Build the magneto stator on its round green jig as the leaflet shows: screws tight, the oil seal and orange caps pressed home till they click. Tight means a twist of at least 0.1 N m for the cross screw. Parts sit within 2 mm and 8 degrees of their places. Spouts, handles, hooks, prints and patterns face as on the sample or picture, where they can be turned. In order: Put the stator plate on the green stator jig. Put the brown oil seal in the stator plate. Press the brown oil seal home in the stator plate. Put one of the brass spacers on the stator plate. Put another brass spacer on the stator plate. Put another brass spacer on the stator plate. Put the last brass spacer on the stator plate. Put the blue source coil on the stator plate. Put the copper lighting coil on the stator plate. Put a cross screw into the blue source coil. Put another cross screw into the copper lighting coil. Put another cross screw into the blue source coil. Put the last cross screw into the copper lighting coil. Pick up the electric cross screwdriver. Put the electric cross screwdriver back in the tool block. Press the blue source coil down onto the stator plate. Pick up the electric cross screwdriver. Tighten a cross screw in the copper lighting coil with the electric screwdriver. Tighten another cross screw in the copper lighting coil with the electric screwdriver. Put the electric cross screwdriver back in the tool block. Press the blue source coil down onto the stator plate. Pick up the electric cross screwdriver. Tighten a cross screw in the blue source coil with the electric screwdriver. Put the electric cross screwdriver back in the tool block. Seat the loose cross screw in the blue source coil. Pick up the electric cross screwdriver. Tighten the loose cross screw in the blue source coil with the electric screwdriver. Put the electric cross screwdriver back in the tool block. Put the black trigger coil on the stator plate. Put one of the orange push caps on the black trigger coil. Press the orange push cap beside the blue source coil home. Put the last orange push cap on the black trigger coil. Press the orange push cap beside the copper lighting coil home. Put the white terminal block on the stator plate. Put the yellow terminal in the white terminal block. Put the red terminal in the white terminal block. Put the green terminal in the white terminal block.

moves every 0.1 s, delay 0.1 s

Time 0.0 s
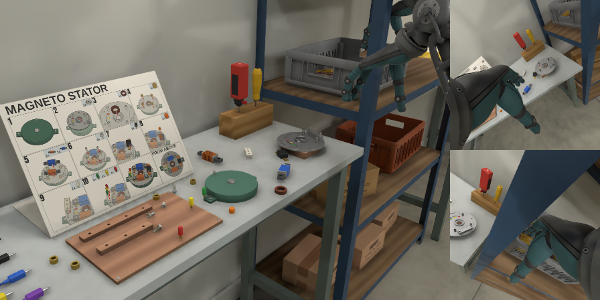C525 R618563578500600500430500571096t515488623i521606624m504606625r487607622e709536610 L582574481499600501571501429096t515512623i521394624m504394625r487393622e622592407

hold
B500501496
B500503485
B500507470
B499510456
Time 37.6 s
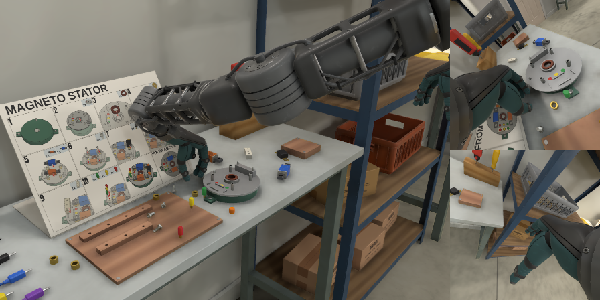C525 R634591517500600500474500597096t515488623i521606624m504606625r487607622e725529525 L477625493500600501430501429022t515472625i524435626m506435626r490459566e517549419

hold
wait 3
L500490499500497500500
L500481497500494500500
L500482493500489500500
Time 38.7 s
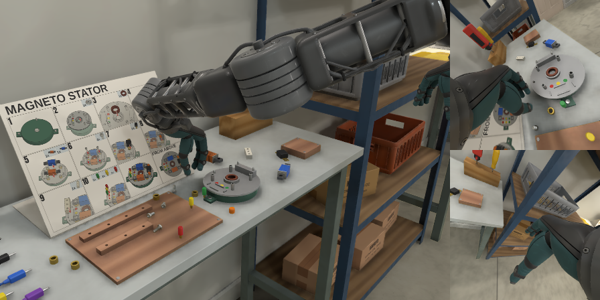C525 R634591517500600500474500597096t515488623i521606624m504606625r487607622e725529525 L477618489499600501451500413022t515472625i524435626m506435626r490459566e513538402

L501500490501482500500
L501500490501482500500
L501500491500484500500
L501500492500484500500e499483489
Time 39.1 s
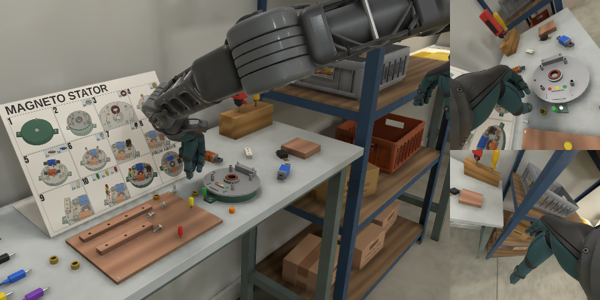C525 R634591517500600500474500597096t515488623i521606624m504606625r487607622e725529525 L478618485499600501475501403022t515472625i524435626m506435626r490459566e511527395

L502501492500484500500e503492485
L503502490500484500500e505498483
L501501490500483500500e507500481
L500501490500482500500e507501482
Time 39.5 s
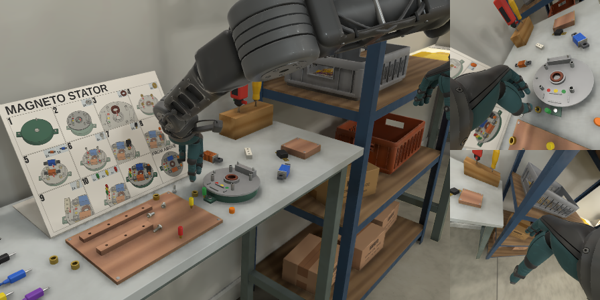C525 R634591517500600500474500597096t515488623i521606624m504606625r487607622e725529525 L479618482499600501498501400022t515472625i524435626m506435626r490459566e513525389

L501504490500481500500e506500485
L502509492500483500500e504499490
L502515495500489500500e501503499
L501517498500495500500e499506505
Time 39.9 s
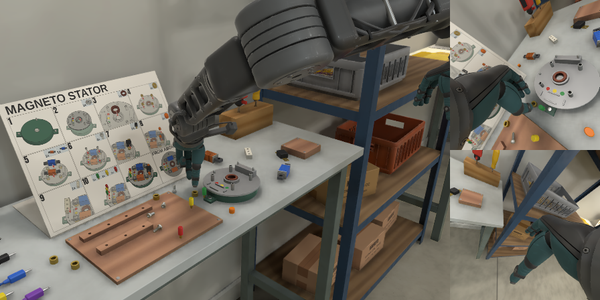C525 R634591517500600500474500597096t515488623i521606624m504606625r487607622e725529525 L479621479499600501523501403022t515472625i524435626m506435626r490459566e514525385

L500510499500498500500
hold
hold
hold
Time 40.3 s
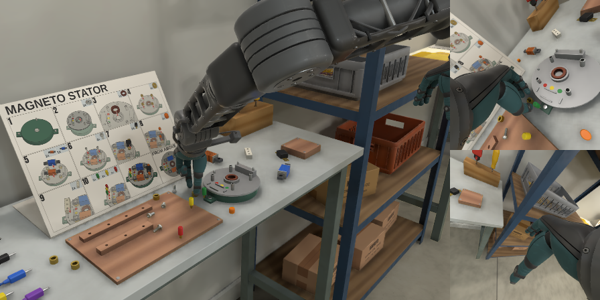C525 R634591517500600500474500597096t515488623i521606624m504606625r487607622e725529525 L479625478499600501526501403022t515472625i524435626m506435626r490459566e514526386

hold
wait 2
L500504501
L501508502e498503506
L500508502e500506503
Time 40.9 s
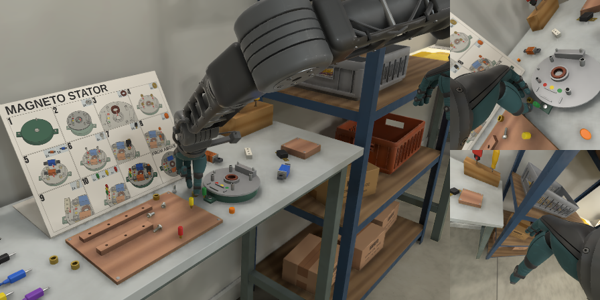C525 R634591517500600500474500597096t515488623i521606624m504606625r487607622e725529525 L479626478499600501526501403022t515472625i524435626m506435626r490459566e514527387

L501507501e501507501
L500504500
hold
hold
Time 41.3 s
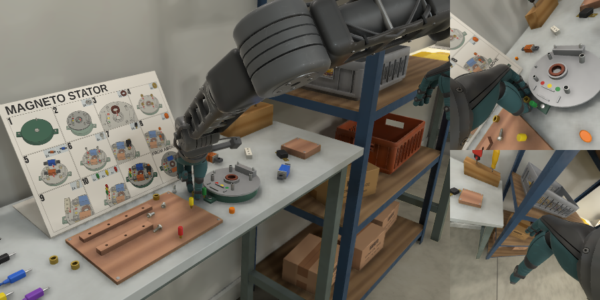C525 R634591517500600500474500597096t515488623i521606624m504606625r487607622e725529525 L479628479499600501526501403022t515472625i524435626m506435626r490459566e514528387

hold
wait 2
Lt500494500i500506500m500506500
hold
Lt500494500i500507500m500506500
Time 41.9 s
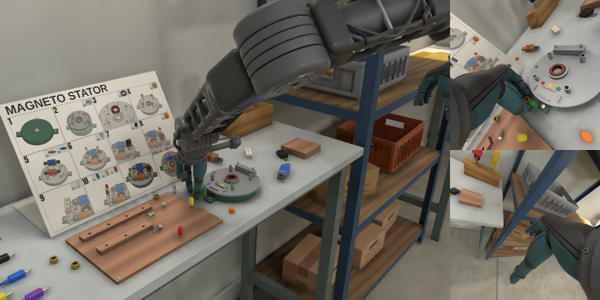C525 R634591517500600500474500597096t515488623i521606624m504606625r487607622e725529525 L479628479499600501526501404014t515468625i524439626m506439626r490459566e514528387

Lt500495500i500507500m500506500
Lt500495500i500507500m500506500
Lt500498499i499504499m500502499
Lt501493498m500502498r500500499
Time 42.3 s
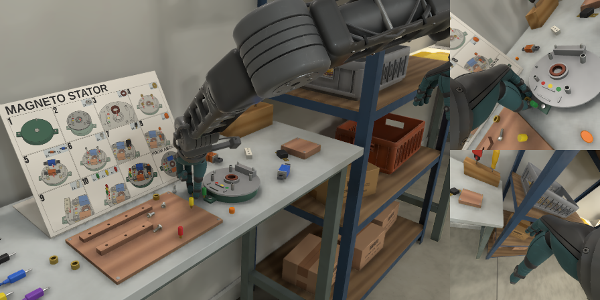C525 R634591517500600500474500597096t515488623i521606624m504606625r487607622e725529525 L479628479499600501526501404007t515466625i524445626m506443626r490459566e514528387

Lt501490497i499503498m500503498r500500497
hold
Lt501492497r500500497
Lr500500497
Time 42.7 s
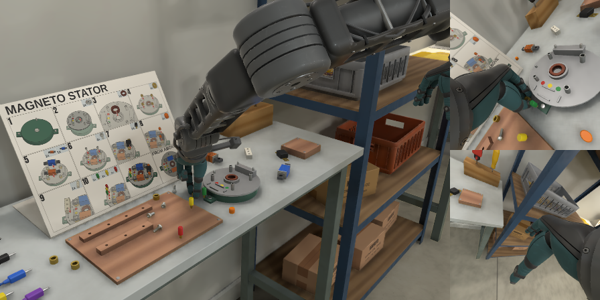C525 R634591517500600500474500597096t515488623i521606624m504606625r487607622e725529525 L479628479499600501526501404006t515464625i524444626m507442626r490459563e514528387

hold
Lt501493498m499504498r500500497
L501494501e503504495
L502482502r500499497e509510485
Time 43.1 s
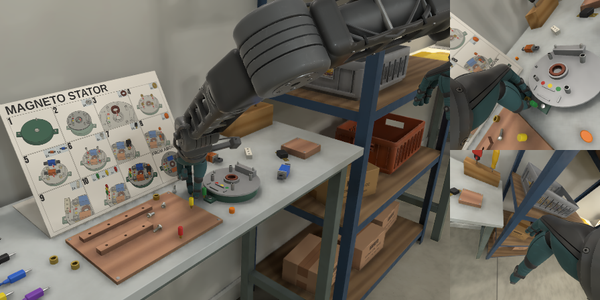C525 R634591517500600500474500597096t515488623i521606624m504606625r487607622e725529525 L479627479499600501526501403006t515464624i524444626m506443626r490459560e515529386

L505473504500499500500e514516479
L509467509500496500500e515519481
L518470517500493500500e512518489
L528479526500489500500
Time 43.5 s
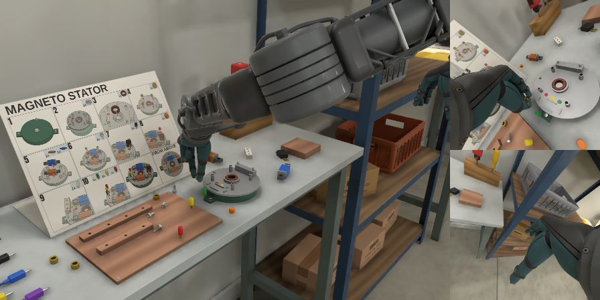C525 R634591517500600500474500597096t515488623i521606624m504606625r487607622e725529525 L484615482499600501531501405006t515464624i524444626m506443625r490458558e520536379

L535489532500486500500
L538496534500485500500
L532503529500487500500
L520512519500492500500
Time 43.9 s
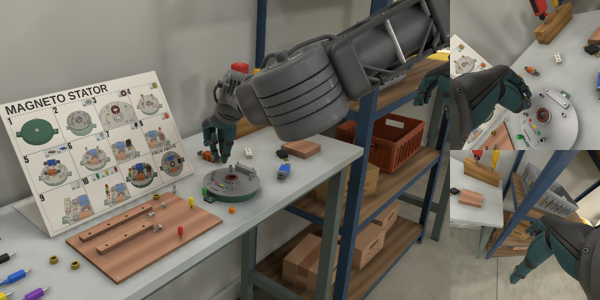C525 R634591517500600500474500597096t515488623i521606624m504606625r487607622e724529525 L499613495499600500550500413006t515464624i524444626m506443625r490458558e520544385

L510514508500496500500e502512509
L503508502e501504503
hold
hold
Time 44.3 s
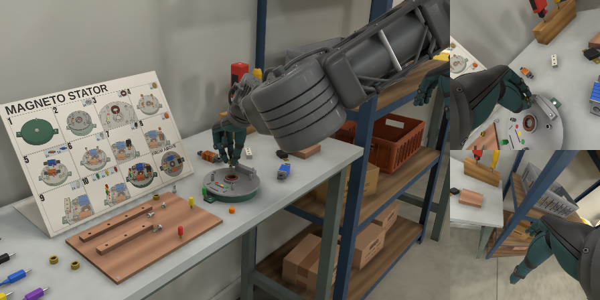C525 R634591517500600500474500597096t515488623i521606624m504606625r487607622e724529525 L501616497499600500553500415006t515464624i524444626m506443625r490458558e521547388

Li498505498r500499499
hold
hold
L500500500
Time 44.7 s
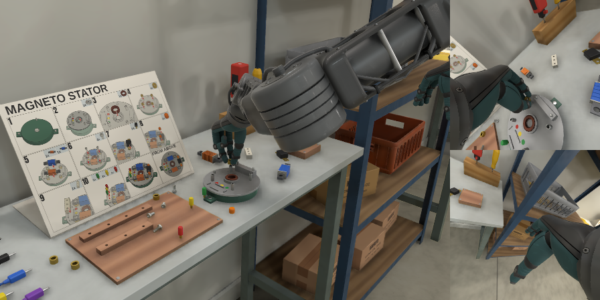C525 R634591517500600500474500597096t515488623i521606624m504606625r487607622e725529525 L501616497499600500553500415006t515465624i524444626m506443625r490457557e521547388

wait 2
L501501500501500501500
L501503500502500501500
L501504500
L500503500
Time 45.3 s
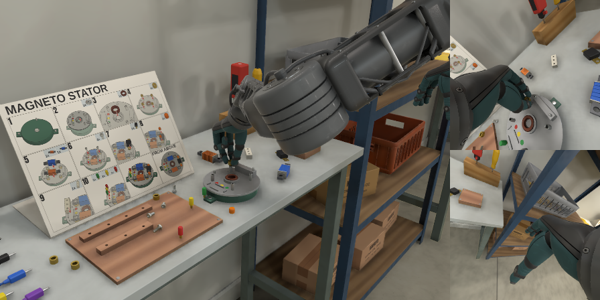C525 R634591517500600500474500597096t515488623i521606624m504606625r487607622e725529525 L501617497499600502553502415006t515465624i524444625m506443625r490457557e522548387

L500503501
L500505500
L500506500
L500507500
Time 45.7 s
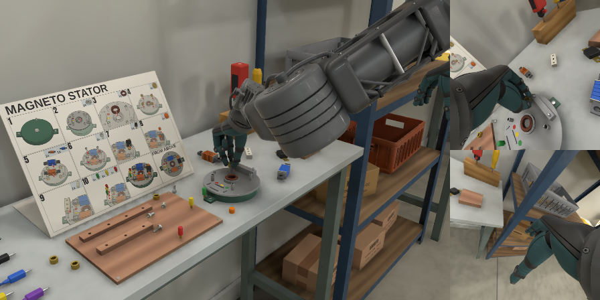C525 R634591517500600500474500597096t515488623i521606624m504606625r487607622e725529525 L501619497499600502553502415006t515464624i524444625m506443625r490457557e522549387

L500507500
L500506500
L500504500
hold
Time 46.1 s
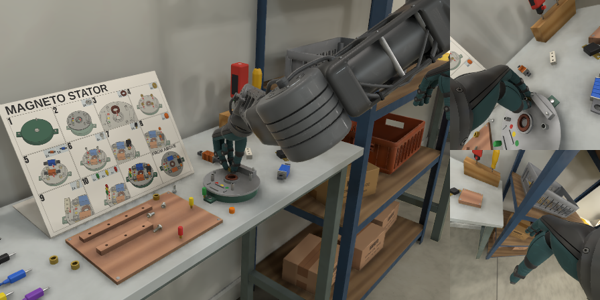C525 R634591517500600500474500597096t515488623i521606624m504606625r487607622e725529525 L501622497499600502553502415006t515465624i524444625m506443625r490457557e523550388

hold
hold
Lt500496499i500502499m500501499
Lt500499500i500501500m500501500
Lt500502500i500498500m500498500
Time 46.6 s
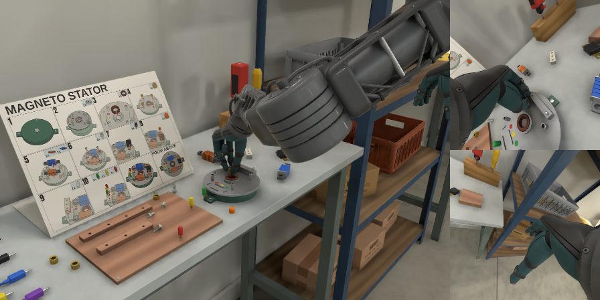C525 R634591517500600500474500597096t515488623i521606624m504606625r487607622e725529525 L501622497499600502553502415007t514465624i524443626m506443625r490457557e523550388

Lt500504500i500496500m500496500
Lt500508500i500491500m500492500r500501502
Lt501506500i500492500m500493500r500501505
Lt501503500i500495500r500502506
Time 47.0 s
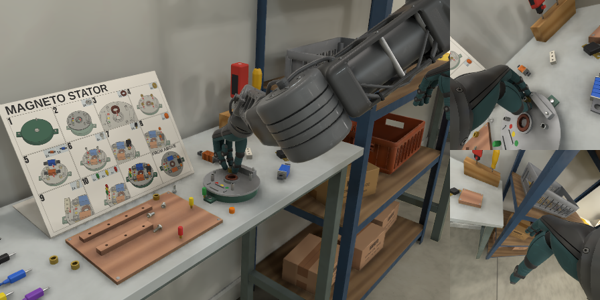C525 R634591517500600500474500597096t515488623i521606624m504606625r487607622e725529525 L501622497499600502553502415021t514472625i524436626m506436625r490458559e523550388

Lr500501506
Lr500501504
hold
L499494500r500500501
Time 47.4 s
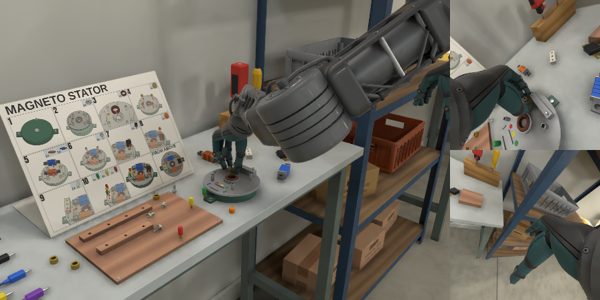C525 R634591517500600500474500597096t515488623i521606624m504606625r487607622e725529525 L501622497499600502553502415023t515472624i524434626m506434625r490460565e523550388

L497484498500499500500r500500501
L487480492500496500500
L473485483500491500500
L463492477500488500500
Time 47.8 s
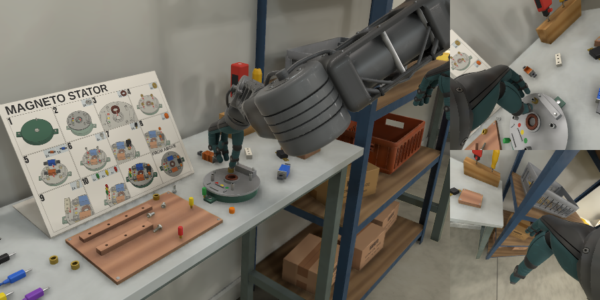C525 R634591517500600500474500597096t515488623i521606624m504606625r487607622e725529525 L495615494499600502558503419023t515472624i524434626m506434625r490460566e522547385

L459497474500487500500
L458500473499486500500
L457500473499486500500e502499494
L457500474500486500500e501498496
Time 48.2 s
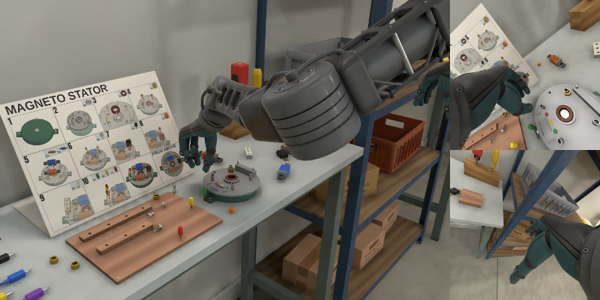C525 R634591517500600500474500597096t515488623i521606624m504606625r487607622e725529525 L478614483499600501573502432023t515472624i524434626m506434625r490460566e524546381

L457500474500486500500
L461504475499487500500
L466511478499489500500
L475517485500492500500
